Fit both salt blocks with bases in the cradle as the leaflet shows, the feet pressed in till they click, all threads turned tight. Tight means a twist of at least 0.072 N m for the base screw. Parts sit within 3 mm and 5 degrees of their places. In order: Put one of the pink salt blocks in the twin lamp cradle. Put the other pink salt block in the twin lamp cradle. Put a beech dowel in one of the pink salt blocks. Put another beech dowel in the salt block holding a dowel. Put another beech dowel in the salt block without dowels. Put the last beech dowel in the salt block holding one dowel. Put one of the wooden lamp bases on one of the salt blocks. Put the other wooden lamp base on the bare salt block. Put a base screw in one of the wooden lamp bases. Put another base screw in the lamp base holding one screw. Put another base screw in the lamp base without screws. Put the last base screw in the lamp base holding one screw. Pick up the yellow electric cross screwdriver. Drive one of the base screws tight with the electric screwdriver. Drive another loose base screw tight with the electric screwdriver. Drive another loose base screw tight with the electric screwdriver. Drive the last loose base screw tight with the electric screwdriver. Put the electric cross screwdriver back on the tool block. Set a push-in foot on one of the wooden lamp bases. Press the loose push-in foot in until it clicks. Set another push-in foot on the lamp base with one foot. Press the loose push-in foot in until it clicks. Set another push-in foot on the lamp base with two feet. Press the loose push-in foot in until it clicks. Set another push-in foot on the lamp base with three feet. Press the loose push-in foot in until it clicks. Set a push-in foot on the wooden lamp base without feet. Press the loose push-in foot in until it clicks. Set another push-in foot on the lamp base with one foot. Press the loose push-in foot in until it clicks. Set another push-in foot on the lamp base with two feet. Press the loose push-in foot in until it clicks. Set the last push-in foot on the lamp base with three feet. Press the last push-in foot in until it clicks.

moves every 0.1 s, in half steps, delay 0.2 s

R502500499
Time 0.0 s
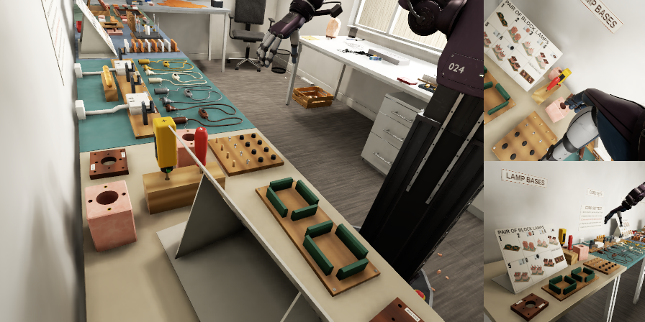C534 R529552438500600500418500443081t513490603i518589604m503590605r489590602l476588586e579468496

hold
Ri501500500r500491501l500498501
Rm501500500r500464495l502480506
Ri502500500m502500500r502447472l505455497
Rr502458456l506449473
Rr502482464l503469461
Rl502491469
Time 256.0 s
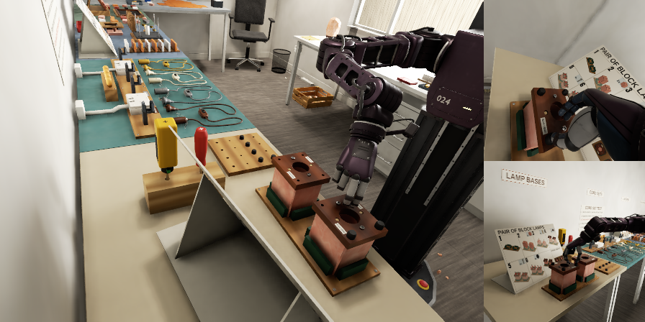C534 R563592356501600501460501408028t512519605i520560606m505560606r492534555l483533550e565546445

R477476573
R469482590
R466490601e485488600
R465496605
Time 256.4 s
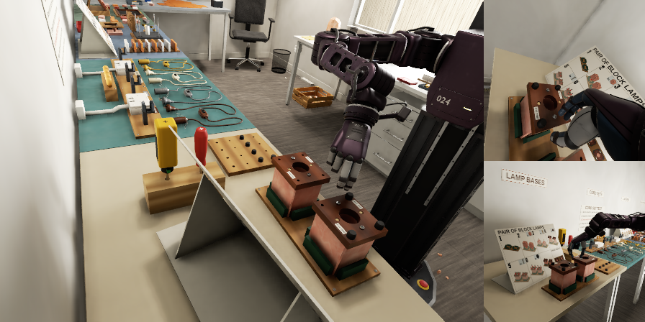C534 R560586365500600500460500409028t513519605i520560606m505560606r492534555l483533550e562544454

R464500608
R463506606
R463514606
R463520604
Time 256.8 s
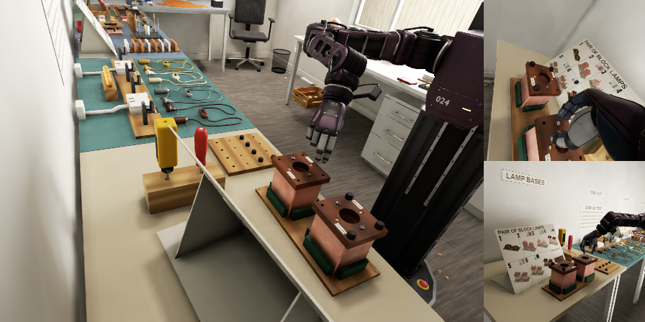C534 R553585386500600499460499409029t513519605i520560606m505560606r492534555l483533550e561543475

R465526603
R466534601e529502587
R467544597
R467556590
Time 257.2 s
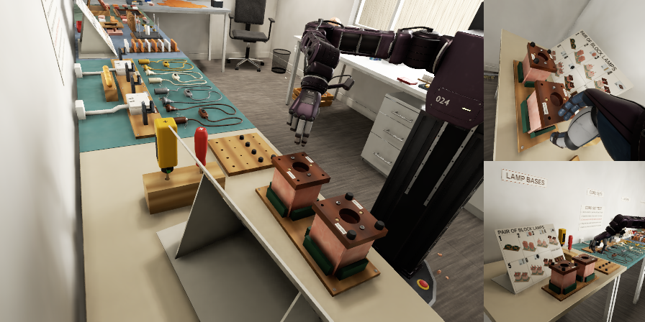C534 R545589407500600499460500408029t513519605i520560606m505560606r492534555l483533550e564545495

R472568583
R476582569
R482592555
R489590534
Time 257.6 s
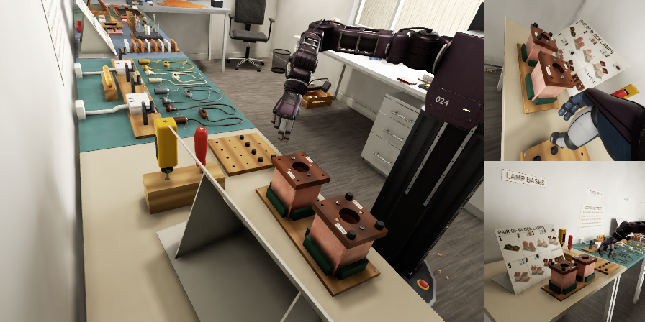C534 R539600426500600500460500408029t513519605i520560606m505560606r492534555l483533550e571547509

R495580518
R499562504
R502544499
R501524498
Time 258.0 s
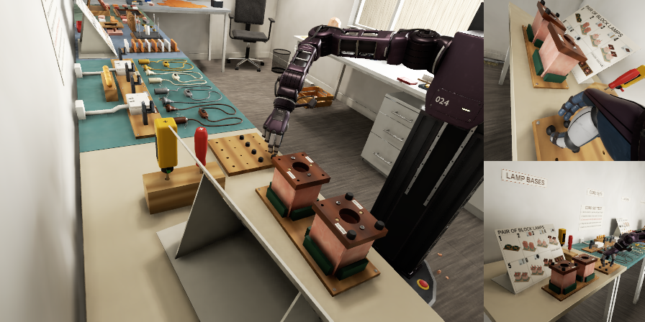C534 R536617434501600500460500408029t513519605i520560606m505560606r492534555l483533550e573552512

R502508499
hold
Rt499501500
hold
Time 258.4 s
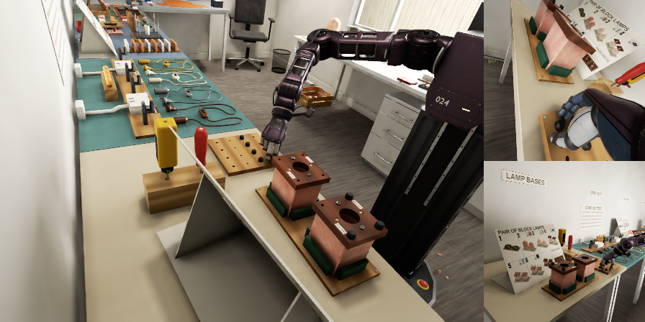C534 R536623434500600500460500408029t513518605i520560606m505560606r492534555l483533550e572554510

Rt499506500i500494500m500494500
hold
Rt499507500i500494500m500494500
Rt500507500i500494500m500494500
Rt500508499i500494500m500494500
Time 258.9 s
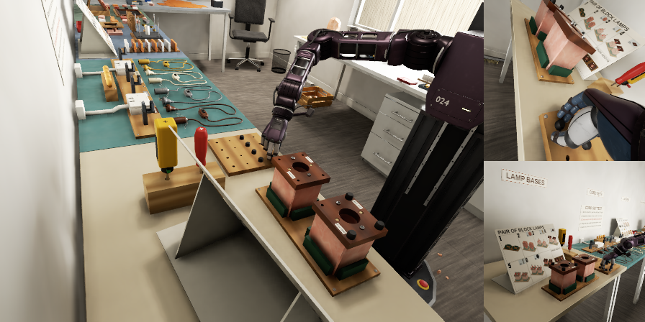C534 R536623434500600500460500409021t513521605i520554606m505555606r492534555l483533550e572554510

Rt500509499i500494500m500494500
Rt500509499i500493500m500499500
Rt500505499i500498499m500498499
Rt500509497i499496498m500496498r500500499l500500499
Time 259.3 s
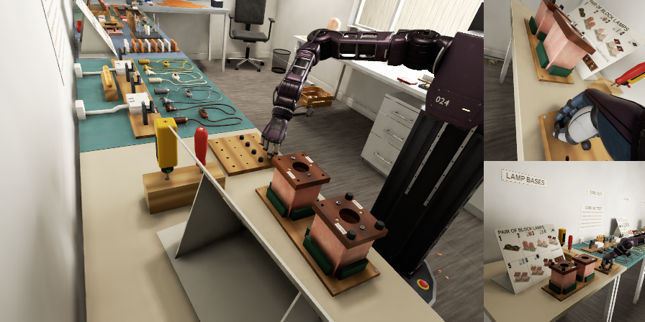C534 R536623434500600500460500408011t513526605i520549606m505550606r492534555l483533550e572554510

Rt501512496i498495497m500494497r500500497l500500498
R502494499
R502480499l500500498
R501458498t501510497i499495498r500500498l500500498e502478508
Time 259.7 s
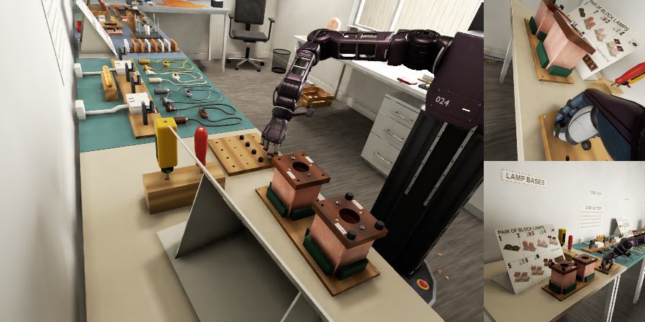C534 R536623434500600500460500408009t513527605i520548606m506550606r492534553l482533549e572554510

R502436493
R505420482r500500498l501500498
R507408467
R511404449r500500498l500500498
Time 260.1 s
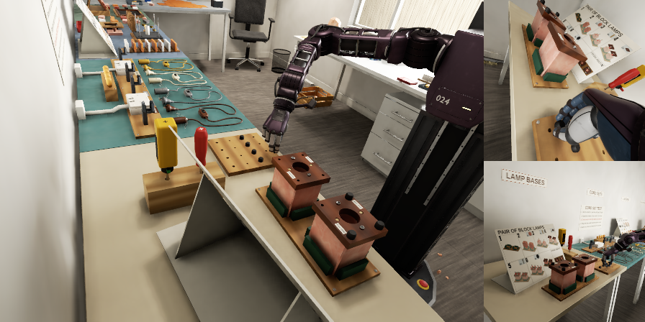C534 R536614434500600500460500409009t513527605i520548605m506549605r492534551l482533546e573550512

R515410429
R518424416
R521434405r499501499l500501499
R521446396
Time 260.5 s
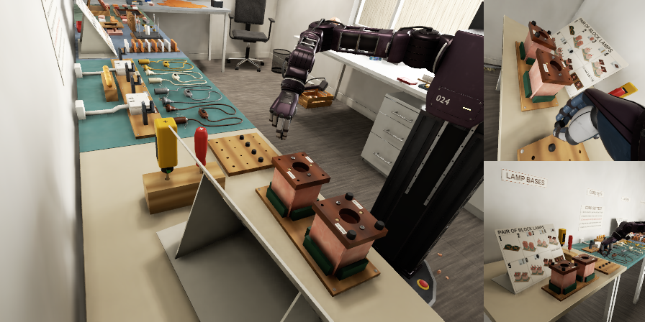C534 R538596423500600500460500409009t513527605i520548605m506549605r492533549l482533544e570546508

R521456392e469484407
R521466390e475484405
R523474390r500501499l500501499e480484402
R522484388
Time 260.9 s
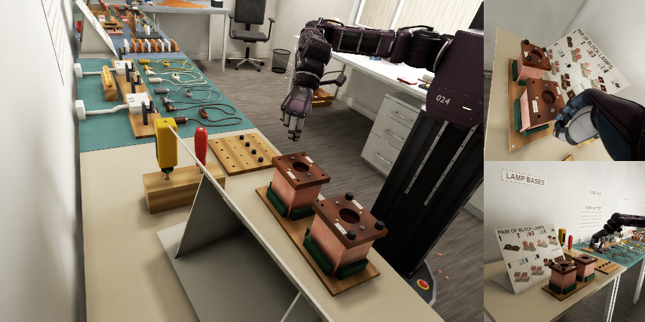C534 R541586402501600500460500408009t513527605i520548605m506549605r491534548l482534544e563544492

R524488385
R524494387
R524502387
R523514390
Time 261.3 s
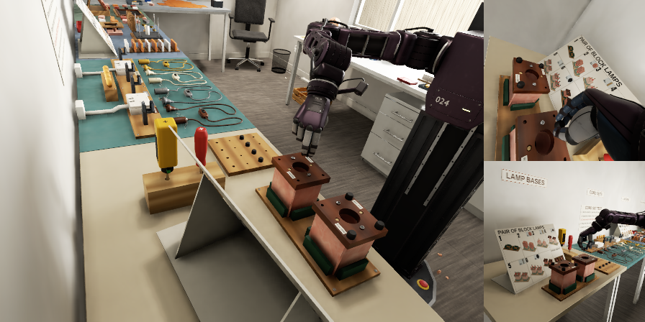C534 R545583380501600500460501408009t513527605i520548605m506549605r492535547l482535543e560542470

R521524398
R517532420
R511538451e517514451
R506532477
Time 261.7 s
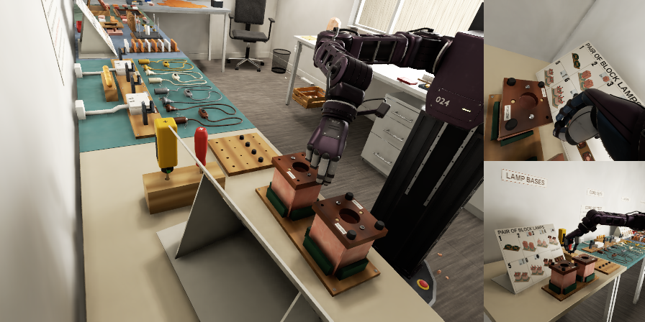C534 R549586358501600500460501408009t513527605i520548605m506549605r492535547l482535543e564543449

R502518493
hold
hold
hold
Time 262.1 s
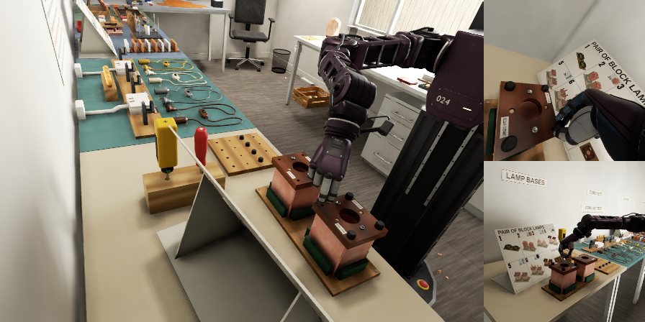C534 R550591354501600500460500409009t513527605i520548605m506549605r492535547l482535543e566545442

R502506501
R502514501t502511497i499496499r500501499
R502518501
R502514499
hold
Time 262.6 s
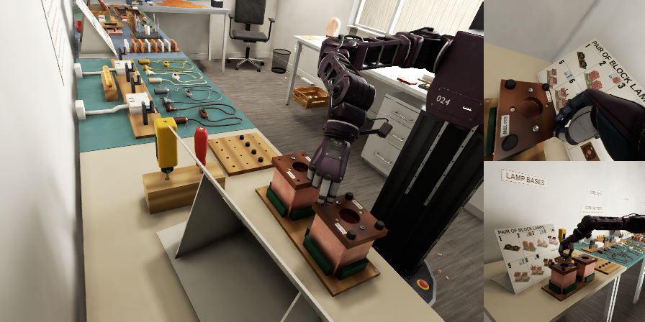C534 R550593354500600500460500409009t513527605i520548605m506549605r492535547l482535543e566546442

R504502499
hold
hold
hold
Rt500505499i500497499m499497499
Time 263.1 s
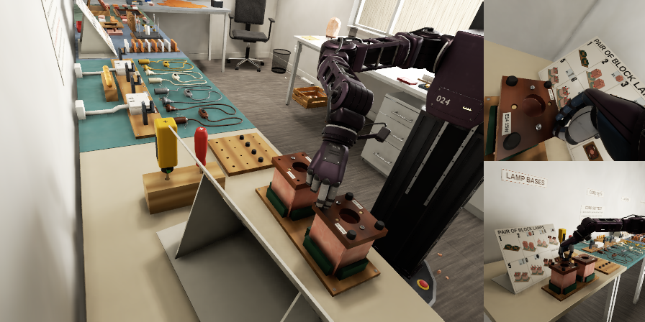C534 R550595354500600500460500409009t514527605i520549606m506549605r492536547l482535543e566547442

Rt500499500i500499500m500499500
Rt500498500i500502500m500502500
Rt500496500i500505500m501504500
Rt500491499i501512499m500511499r500500501l500500501
Rt500493499i500510499r500498505l501498503
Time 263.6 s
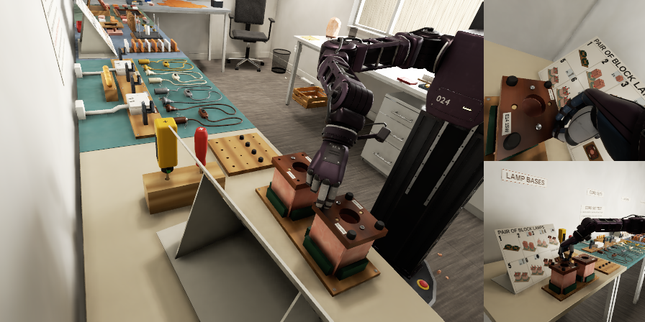C534 R550595354500600500460500408013t513525605i520550606m506551606r492536547l482535543e566548442

Rt500496500i499506500m499505500r500499504l500499503
Rr500498503l501498503
R502492499t499501500r500499504l501498503
R501478498
